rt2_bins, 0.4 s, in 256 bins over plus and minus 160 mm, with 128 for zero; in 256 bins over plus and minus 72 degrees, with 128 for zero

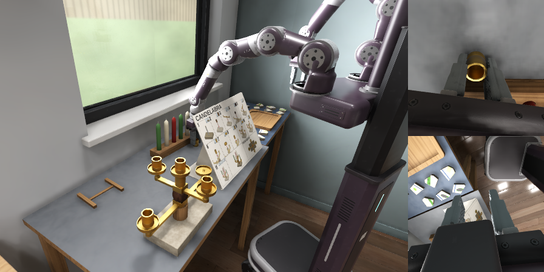R 321 -122 321, 0 -1 -100, -98 -18 0, 40. L 507 346 26, 1 0 -100, -17 99 0, 28. Base. Camera -378 935 582, 73 -52 -44, -57 -82 5

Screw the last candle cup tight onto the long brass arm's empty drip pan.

0 128 128 128 128 128 128 146 126 132 145 128 128 132 255 128 128 128
